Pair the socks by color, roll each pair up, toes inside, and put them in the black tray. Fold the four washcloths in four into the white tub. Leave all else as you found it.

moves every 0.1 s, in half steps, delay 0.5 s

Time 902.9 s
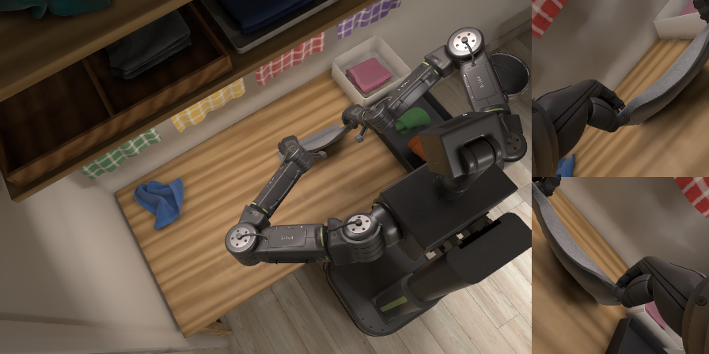C568 R543823426498600502435497576000t518539601i515552606m504545604r489542602l476543592e619754444 L495823401499600503531503405002t514466603i518450606m503451605r489456603l477455592e464776312

R516450488498496498500e516448486 L521450478498498500500e495448505
R511466491e509462489 L514466486e495462507
Re505480493
L504494497
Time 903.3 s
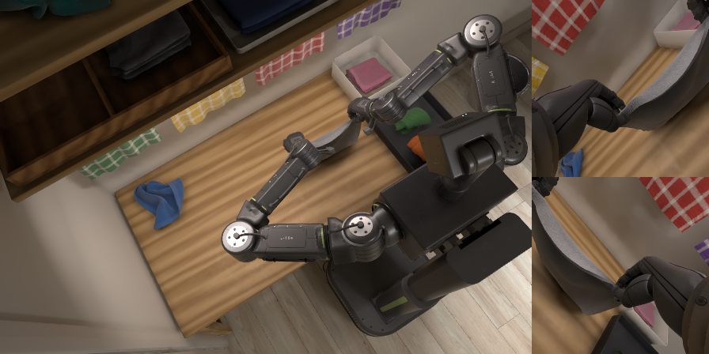C568 R547809423499600501433499574000t518539601i515552606m504545604r489542602l476543592e624741443 L501809397500600501533501405002t514466603i518450606m503452605r489457603l477455592e463770313

L502498498
L502498498
hold
hold
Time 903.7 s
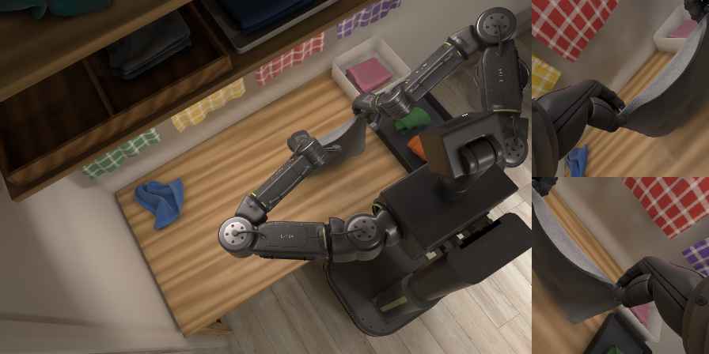C568 R549801422500600500431500572000t518539601i515552606m504545604r489542602l476543592e627732441 L504801394500600500534500406002t514466603i518451606m503452605r489457603l477455592e462760314

hold
hold
hold
hold
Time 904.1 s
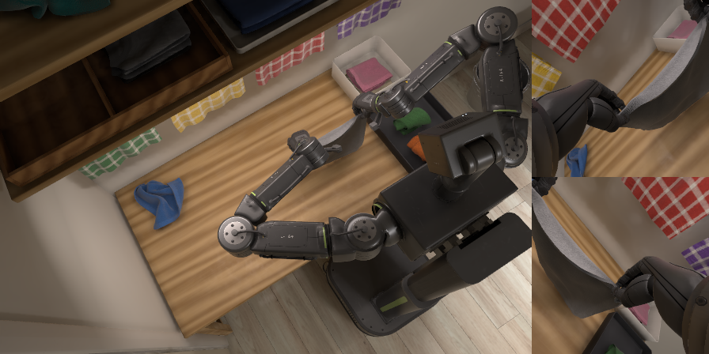C568 R549801422500600500431500572000t518539601i515552606m504545604r489542602l476543592e627731440 L504801394500600500533500406002t514466603i518451606m503452605r489457603l477455592e462760314

hold
hold
hold
hold
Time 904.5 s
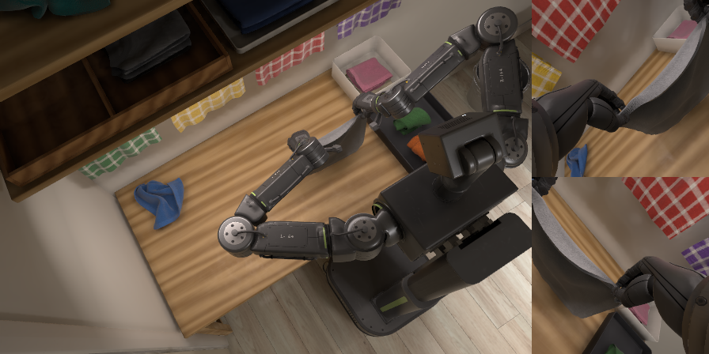C568 R549801422500600500431500572000t518539601i515552606m504545604r489542602l476543592e627731440 L504801393500600500533500406002t514466603i518451606m503452605r489457603l477455592e462760314

hold
hold
hold
hold
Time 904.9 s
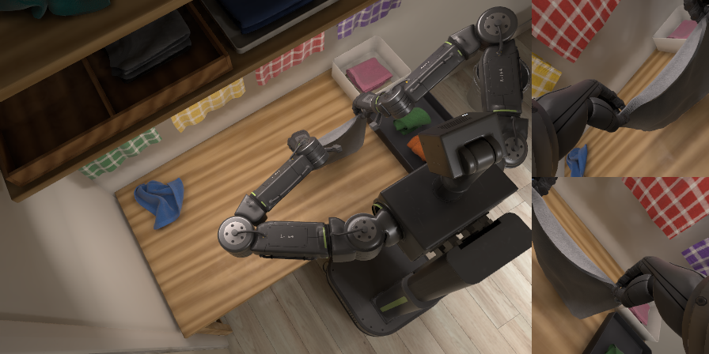C568 R549801422500600500431500572000t518539601i515552606m504545604r489542602l476543592e627731440 L504801393500600500533500406002t514466603i518451606m503452605r489457603l477455592e462760314

hold
hold
hold
hold
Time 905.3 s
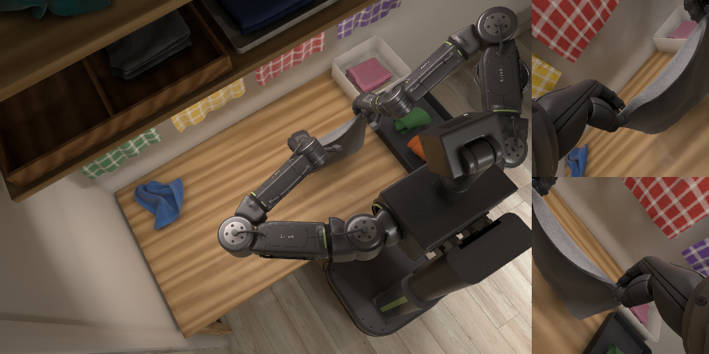C568 R549801422500600500431500572000t518539601i515552606m504545604r489542602l476543592e627731440 L504801393500600500533500406002t514466603i518451606m503452605r489457603l477455592e462760314

hold
hold
hold
hold
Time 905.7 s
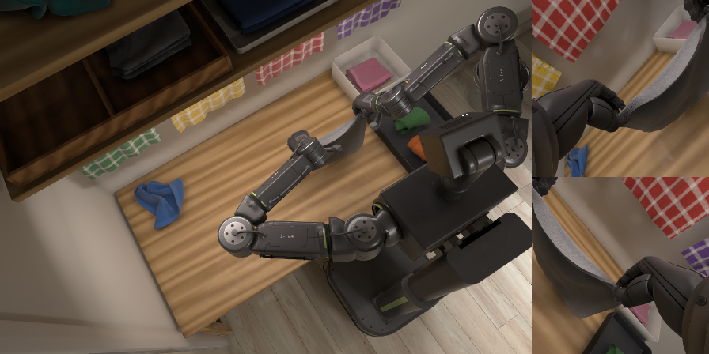C568 R549801422500600500431500572000t518539601i515552606m504545604r489542602l476543592e627731440 L504801393500600500533500406002t514466603i518451606m503452605r489457603l477455592e462760314

hold
hold
hold
hold
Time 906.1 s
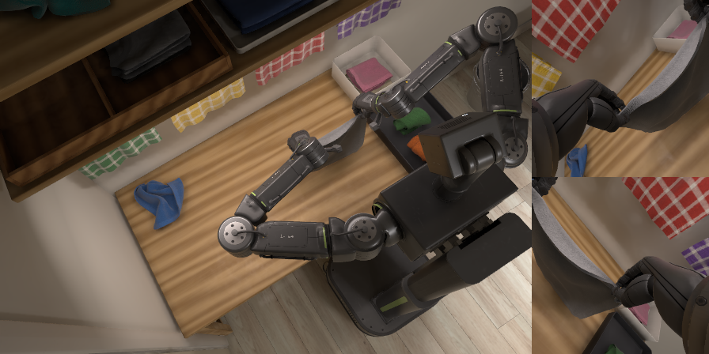C568 R549801422500600500431500572000t518539601i515552606m504545604r489542602l476543592e627731440 L504801393500600500533500406002t514466603i518451606m503452605r489457603l477455592e462760314

hold
hold
hold
hold
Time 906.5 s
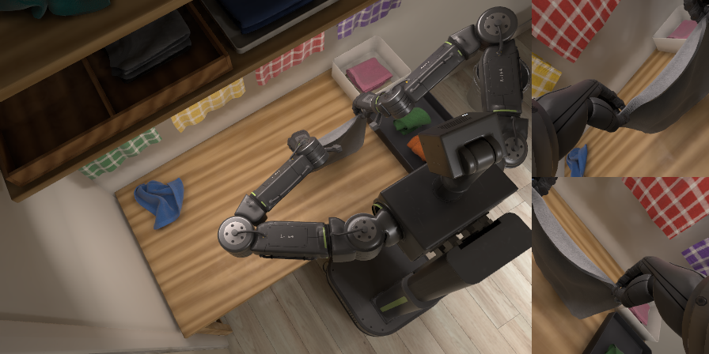C568 R549801422500600500431500572000t518539601i515552606m504545604r489542602l476543592e627731440 L504801393500600500533500406002t514466603i518451606m503452605r489457603l477455592e462760314

R502512498503504504500 L502512498504494502500e498498500
R502526498507510507500 L500526498510490503500e502496502
R500540504509512507500 L498540502510488503500e500502502
R494546513507510507500 L493546511510490503500e501502510
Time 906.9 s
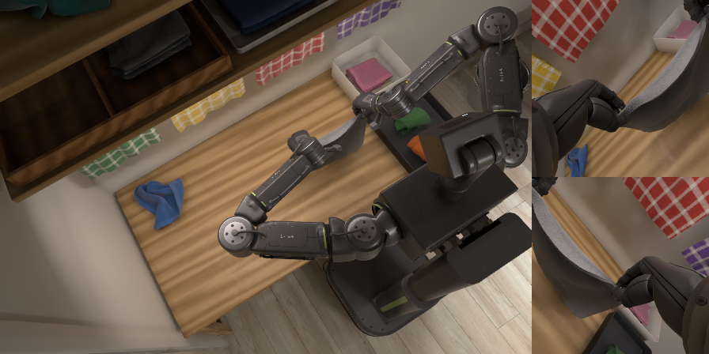C568 R549801422500600500431500572000t518539601i515552606m504545604r489542602l476543592e627731440 L504801393500600500533500406002t514466603i518451606m503452605r489457603l477455592e462760314

R486546529505506505500 L485546526
R479546540 L479546540
R476544545 L474542545
R476542545 L474542545
R476540545e485524504 L474542543
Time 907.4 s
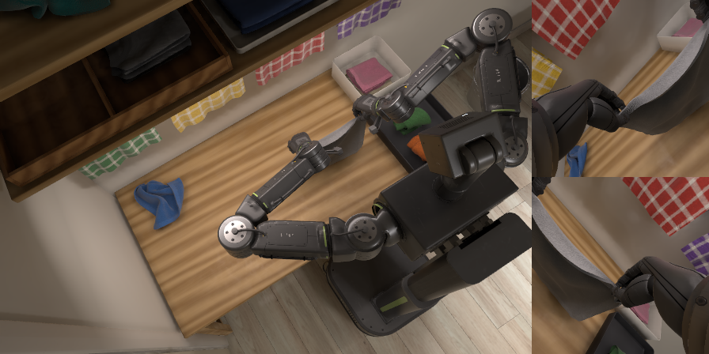C568 R549805422498600503434496575000t518539601i515552606m504545604r489542602l476543592e625734441 L504804394499600504538504407002t514466603i518450606m503451605r489457603l477455592e462760314

R476540543e480522502 L474540543
R474540543 L474540543
R474540543 L474540545
R474538545 L474538545
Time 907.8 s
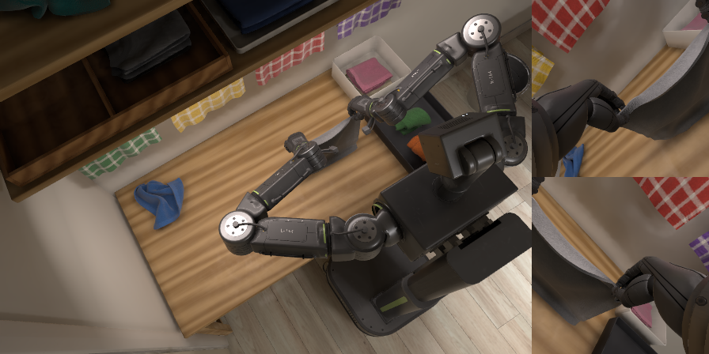C568 R545813428496600505436494577000t518539601i515552606m504545604r489542602l476543592e622740443 L500813400498600506540506409002t514466603i518450606m503451605r489457603l477455592e462761317

R476540547 L474538545
R474538545 L476538545
R474538545e474526499 L474538545
R474536545e472522497 L474536545
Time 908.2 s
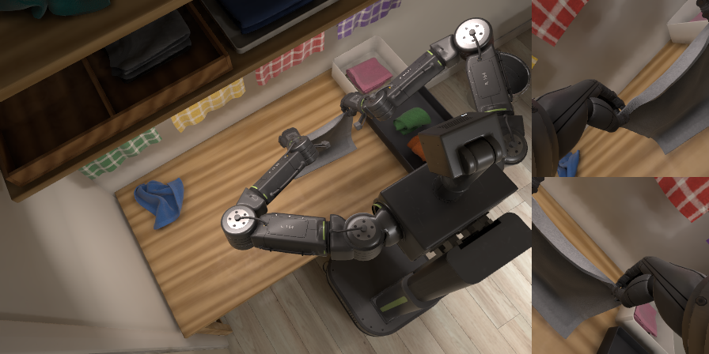C568 R541820435496600505436493577000t518539601i515552606m504545604r489542602l476543592e619744443 L495819407498600506540506409002t514466603i518450606m503451605r489457603l477455592e463765322

R474536547 L474536545
R474536547 L474536545
R474534547 L474534547
R474534547 L472534547e519512541
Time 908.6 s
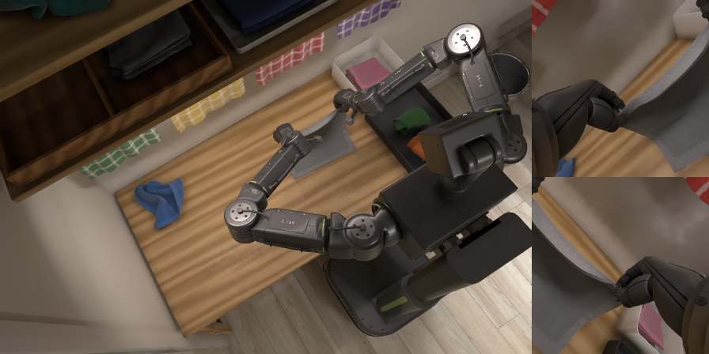C568 R535828444496600505436494577000t518539601i515552606m504545604r489542602l476543592e616749444 L490827416498600506540506408002t514466603i518450606m503451605r489457603l477455592e464768327

R474534547 L472534547e521510543
R476532543 L474532543
R479530540 L479528540
R482522532 L482522532
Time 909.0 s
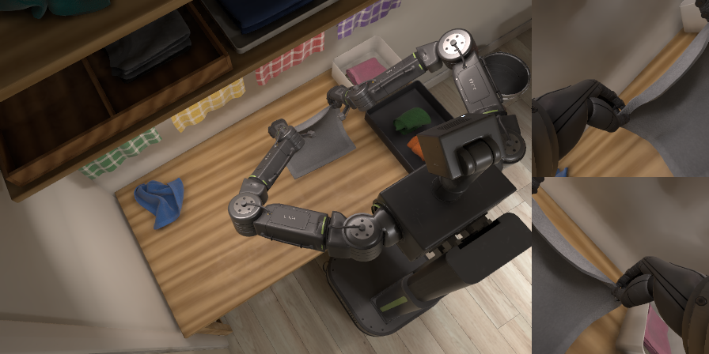C568 R530835452496600505436494577000t518539601i515552606m504545604r489542602l476543592e612753443 L485834424498600506540506408002t514466603i518450606m503451605r489457603l477455592e466772332

R487516523 L487516523
R492508513 L493508511
L500502504
R500498500
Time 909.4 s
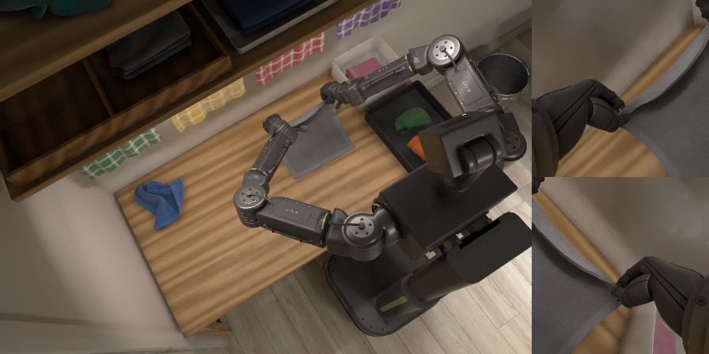C568 R525841461496600505436494577000t518539601i515552606m504545604r489542602l476543592e606758442 L480841432498600506540506408002t514466603i518450606m503451605r489457603l477455592e469774339

hold
hold
hold
R509502489500502500500 L505500493500498500500
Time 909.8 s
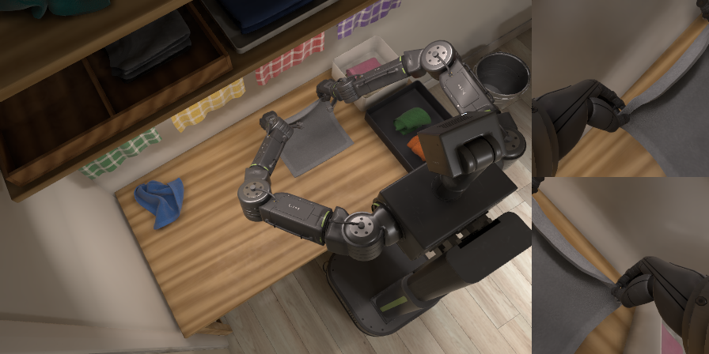C568 R522845466496600505436494577000t518539601i515552606m504545604r489542602l476543592e603762441 L477844437498600506540506408002t514466603i518450606m503451605r489457603l477455592e471776343

R515506480500506500500 L510504483500496500500
R522510466500508500500 L516508472500494500500
R525512459500510500500e510504501 L521512464500494500500
R528514455500512500500 L523516459500494500500
R528516453502510500500 L526518457502494500500
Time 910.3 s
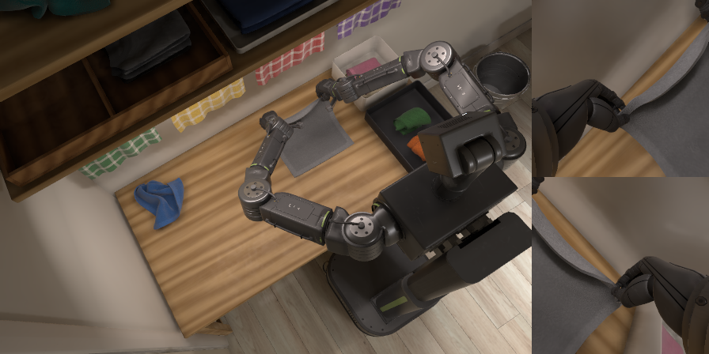C568 R522845466496600505436493577000t518539601i515552606m504545604r489542602l476543592e603762441 L477844437497600506540507409002t514466603i518450606m503451605r489457603l477455592e471776343

R528520453 L526520455
R528520453502504502500 L526520455502498502500
R528522453502502502500e510518501 L528522453502500502500
R528522453e508518501 L528522453504500502500e495516475
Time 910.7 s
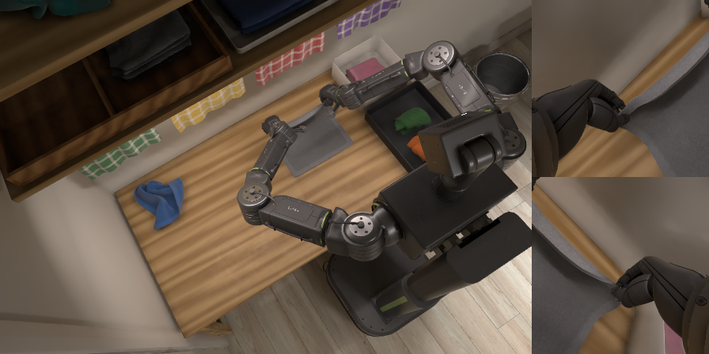C568 R525846460496600505440493580000t517539601i515552606m504545604r489542602l476543592e605763441 L479846433497600506543507410002t514466603i518450606m503451605r489457603l477455592e470777341

R528524453504500502500e504522499 L528524453
R528524455504500502500 L526524455504500502500
R528526455506500503500 L528526455506500503500
R526526455505500505500 L528526453508500503500
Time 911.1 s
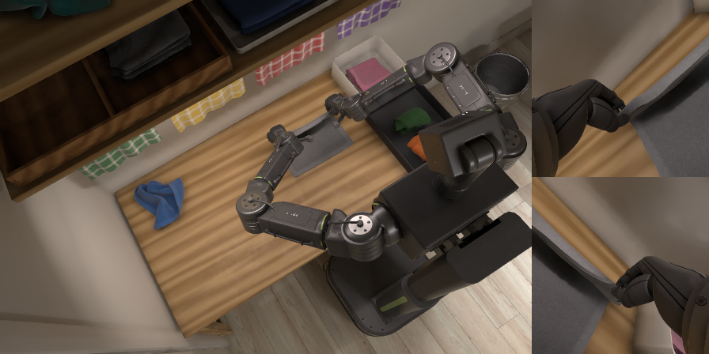C568 R530850453495600507443492582000t517539601i515552606m504545604r489542602l476543592e607765441 L483850425496600507545508411002t514466603i518450606m503451605r489457603l477455592e470780336

R526530455507500505500 L526528455508500503500
R526530457507500505500e503530494 L526530457508500503500
R523532465 L523532465506500503500
R518532470504500502500 L518532470504500502500
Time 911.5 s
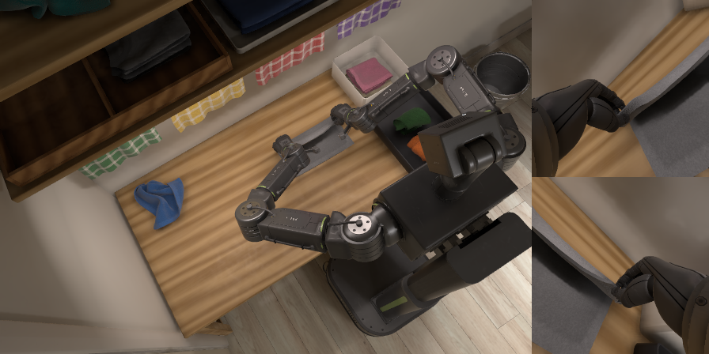C568 R535854445494599509444489582000t517539601i515552606m504545604r489542602l476543592e609768442 L488854418495599509545511411002t514466603i518450606m503451605r489457603l477455592e469782331

R513530479 L513528479
R510524487 L508524487
R505514493 L505514493
R502506496
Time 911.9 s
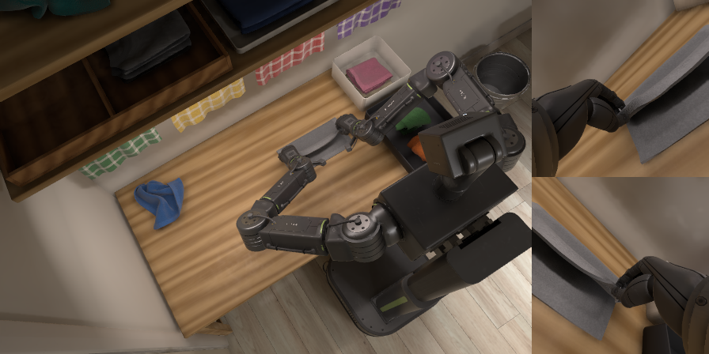C568 R539860438491599513444484581000t517539601i515552606m504545604r489542602l476543592e611774441 L492859410493599514544516412002t514466603i518450606m503451605r489457603l477455592e469787325

hold
hold
R504498497t500522487 L502500496
R507498493t498515492i501482493m500496498r500502500l500502500 L505498493t500494498i499507498m501503499r500498500l500498500
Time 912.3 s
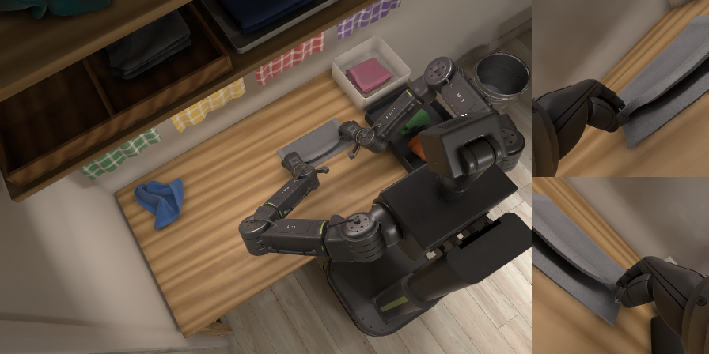C568 R541865434490599514444483581000t517539601i515552606m504545604r489542602l476543592e610779439 L494864407492599515544517412002t514466603i518450606m503451605r489457603l477455592e471791323

R507498491t496498500i502495497m500505500r500507500l500509501 L505498491t499504501i500499499m501496500r500493500l499493501
R507498489t495491503i502497499m500505501r500509500l500507500 L505498489t499506502m500497500r500491500l500494500
R507498489t495483503i502504499m500510501r500512500l500508500 L507498489t499513501i500493499m500492499r500488500l500488500
R507498489t495487503i501501500m500505501r500505500 L507498489t499508501i500497500m500498500r500495500l501495500
R507498491t497487501i501507500m500507500r500507500l500509500 L507498489t500508500i500493500m500494500r500493500l500492500
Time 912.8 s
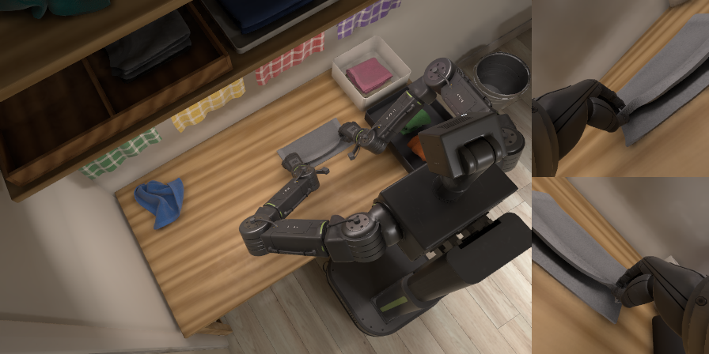C568 R541865434490599514444483581000t517539601i515552606m503545604r489542602l477543592e610780439 L495865407492599515544517412002t514466603i518450606m503451605r489457603l477455592e471791323

R509498491t499497500i500502500m500501500r500502500l501504500 L505498489t500502500i500498500m500498500r500497500l500497500e498496500
R509498491t501495500i500506500m500506500r500507500l501508500 L507498489t500506500i500493500m500493500r500493500l500492500e498496500
R507498489t501500500i500501500m500501500r500502500l500502500 L507498489t500502500i500498500m500498500r500498500l500497500e498496500
R507498489t501495500i500506500m500506500r500507500l500507500 L507498489t500507500i500494500m500494500r500494500l500493500
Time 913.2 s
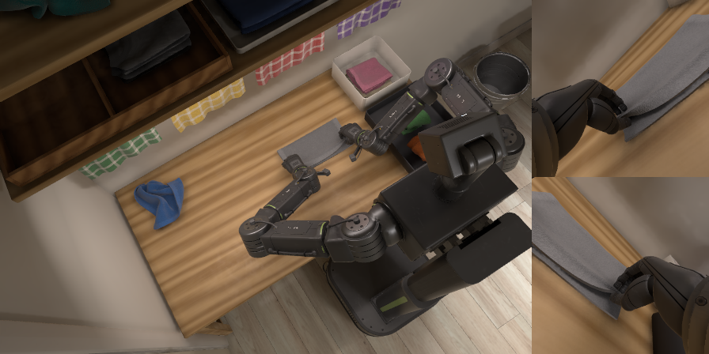C568 R542865432490599514444483581013t513527604i517553605m503553605r489553602l476552592e611780439 L495864405492599515544517412016t513475605i518446605m503445605r489446603l476445592e471791322

R507498489t500490500i500510500m500510500r500510500l500510500 L505498491t500511500i500490500m500490500r500490500l500490500
Rt500489500i500511500m500511500r500511500l500510500 L503498492
Rl500507500
R502500498
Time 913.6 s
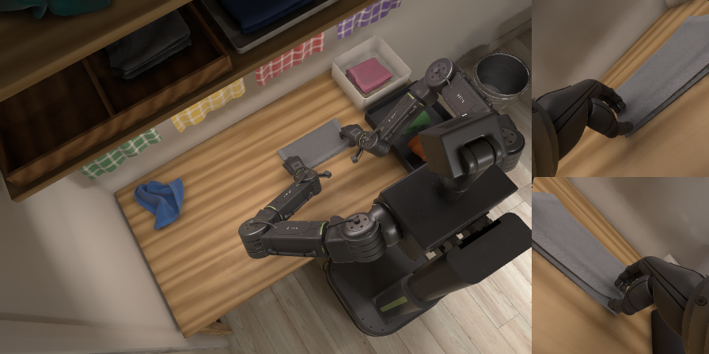C568 R543865431490599514444483581026t512520605i518559605m503559606r489558602l477560592e612780439 L496864403492599515544517412028t513481605i518440605m503440605r489440603l477438592e470791321

R502498498e494494501 L502496498
R504488499 L502486496
R506474497 L501474494
R509456495 L501458490
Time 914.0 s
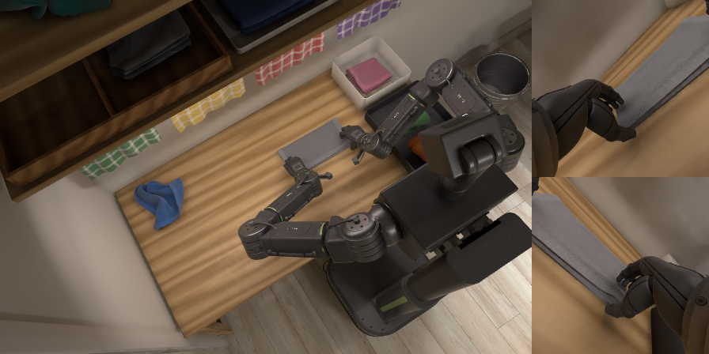C568 R544865429490599514444483581046t512510605i518569606m503569606r489569602l477571592e612781439 L497864402492599515544517412047t512491605i518431605m503431605r489430603l476428592e470791320

R511446493 L501446488
R511442493e513462512 L499440488
R511446495e511460511 L499444488
R508454497 L499456490
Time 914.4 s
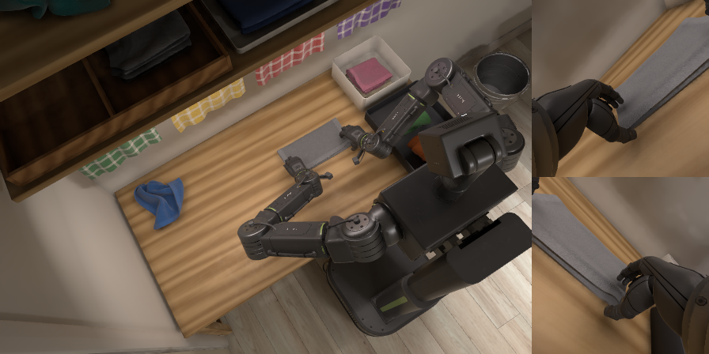C568 R545864429490599514444483581050t513508605i518570605m503570606r489571602l477573592e611780439 L497863402492599515544517412049t512492605i518430605m503430605r489430603l476427592e470790320

R507466495 L501468492
R504480497 L500480496
hold
hold
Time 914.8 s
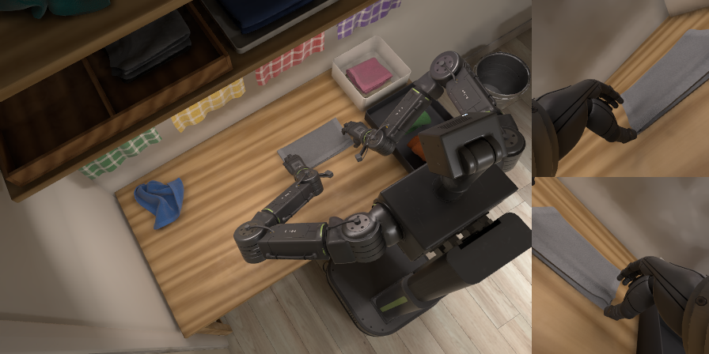C568 R546855428490598514444483581050t513508605i518570605m503570606r489571602l477573592e614775441 L497854400492599515544517412049t512492605i518430605m503430605r489430603l476427592e468787317

hold
R494498499500492500500t500497500i500503500m500503500r500503500l500502499 L491494491t500497500i500503500m500503500r500503500l500502500
R484498500500484498500t500493500i500507500m500507500r500507500l500506498 L480490483498502500500t500496500i500502500m500501500l500504500
R472500501499474496500l500505498 L465486473498504500500t500491499i500505500m500502500
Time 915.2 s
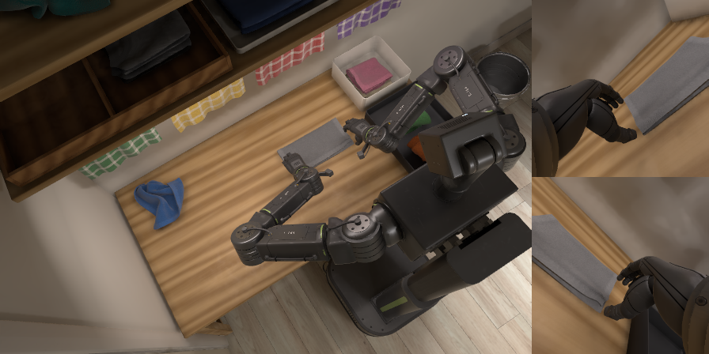C568 R547849428490599514444483581050t513508605i518570605m503570606r489571602l477573592e615770442 L497849399492599515544517412049t512492605i518430605m503430605r489430603l476427592e467783315

R464500500497466496500l500503499 L456482466496506498500t500498500i500501500
R460500499497462496500l500501500 L448480461496506498500t500494499i500504500m500503500e489454446
R458500499497460496500e500492502 L446480461496506498500t500502500i500499500m500501500
R458500501497460496500 L446480461496506498500i500499500m500501500
R458500501497460496500 L446480461494506499500
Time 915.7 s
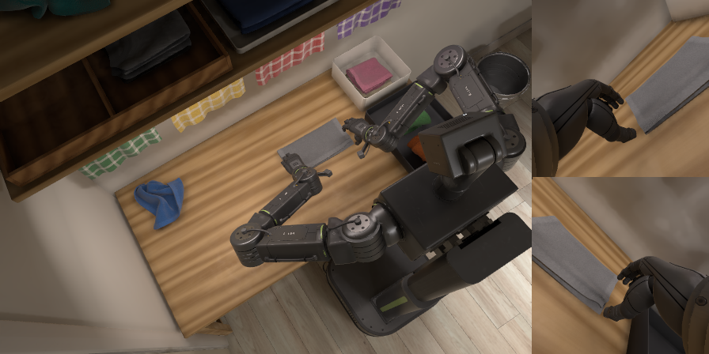C568 R546849428490599514441483579056t513505605i518574606m503574606r489574602l477576591e615770443 L495848398492599515544517412046t513490605i518432605m503431605r489432603l477430592e466782313

R458500501496460498500 L446478461494506499500
R458500501496460498500 L447480459494506499500
R458500501497460496500 L447480459496506498500
R458500501497462496500e470486494 L446480461496504498500
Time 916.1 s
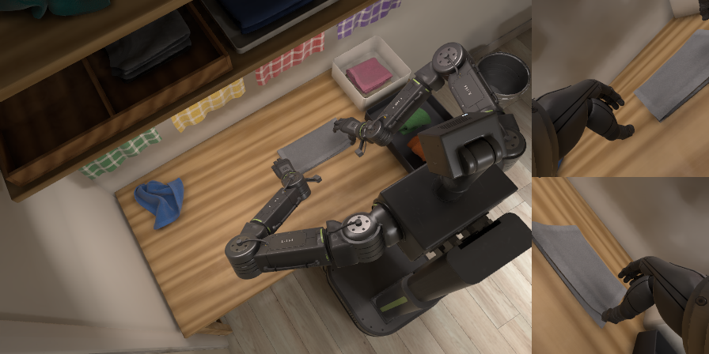C568 R539850428491599510425487564063t512501605i518577606m503577606r489578602l477579590e613767443 L487845391494599513541514410038t513485604i518435605m503433605r489432603l476431592e464775304

R460500501497464496500 L450480464496504498500
R466500500496468498500 L456482466496504500500
R472500501498472498500 L465484473496504500500
R480498500498480498500 L474488479
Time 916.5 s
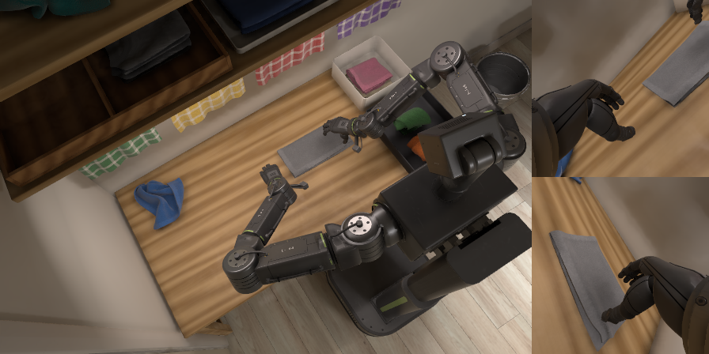C568 R531850428492600506411490545064t512501605i518577606m503577606r489578602l477579590e611765442 L477842384496599510538511408041t512487604i518433605m503433605r489432603l476431592e465769294

R490498499498488500500
R496498500
hold
L502498500
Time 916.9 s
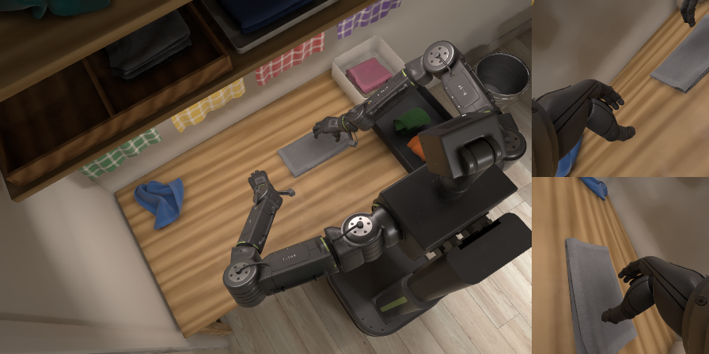C568 R524850428494600502404494526064t512501605i518577606m503577606r489578602l477579590e605762441 L469839378497600508536508407041t512487604i518433605m503433605r489432603l476431592e467764285

hold
hold
Re516520504 L502498498
Re532548506
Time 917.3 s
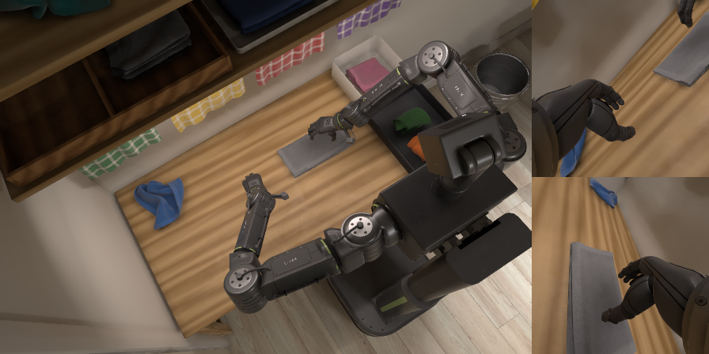C568 R520850428495600500401495515064t512501605i518577606m503577606r489578602l477579590e601759440 L464837375498600507534507406041t512487604i518433605m503433605r489432603l476431592e468762282

Re548570506
R504498500e552580502
Re553592495
Re550596486
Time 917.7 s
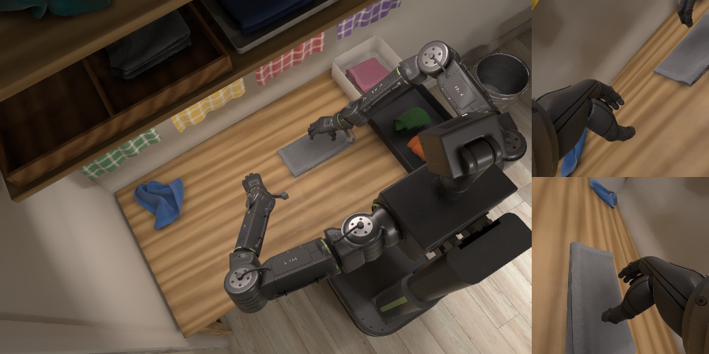C568 R520851428495600500401495515064t512501605i518577606m503577606r489578602l477579590e601759440 L464837375498600507534507406041t512487604i518433605m503433605r489432603l476431592e468762282

Re545600477
R504500500502500500500e540604467
Re533602458
Re526590457
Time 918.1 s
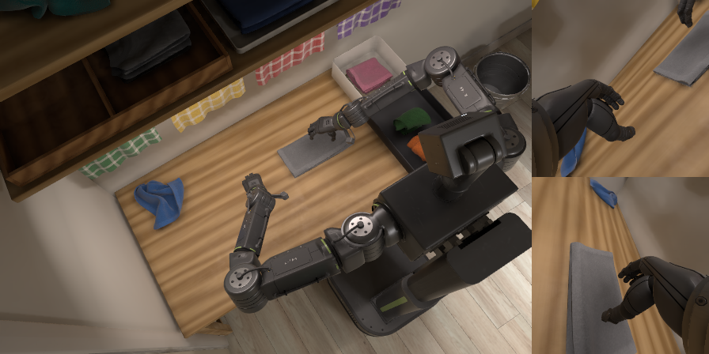C568 R520850428495600500401495515064t512501605i518577606m503577606r489578602l477579590e608769441 L464837375498600507534507406041t512487604i518433605m503433605r489432603l476431592e468762283

hold
hold
R502498500
hold
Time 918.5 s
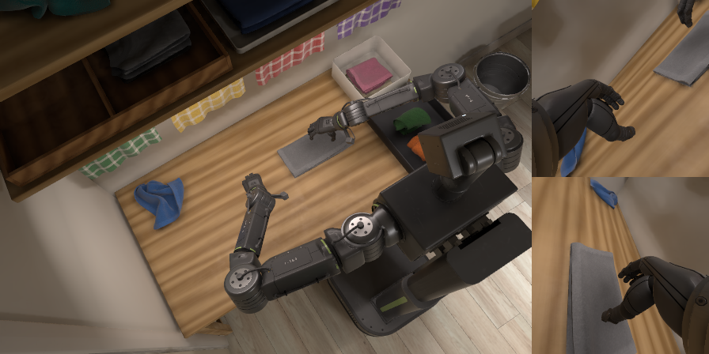C568 R520850427495600500401495514064t512501605i518577606m503577606r489578602l477579590e616786438 L464837375498600507534507406041t512487604i518433605m503433605r489432603l476431592e468762282

hold
R500504498500492500500
R498508498500484498500
R494512499500474498500
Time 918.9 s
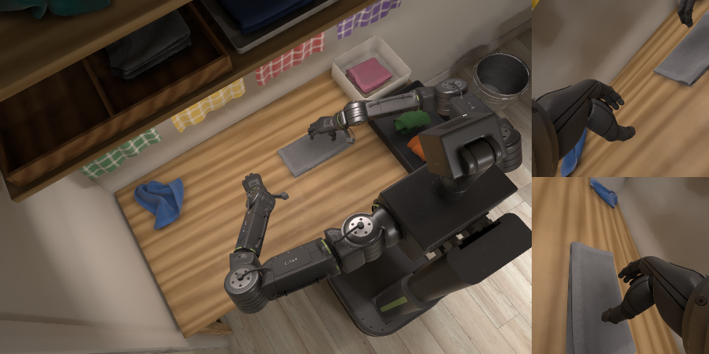C568 R520850428495600501401495514064t512501605i518577606m503577606r489578602l477579590e620797433 L464837375498600507534507406041t512487604i518433605m503433605r489432603l476431592e468762282

R490514499500468498500
R488518499500464498500
R488518499500462498500
R490518499500462498500
R490518499500462498500
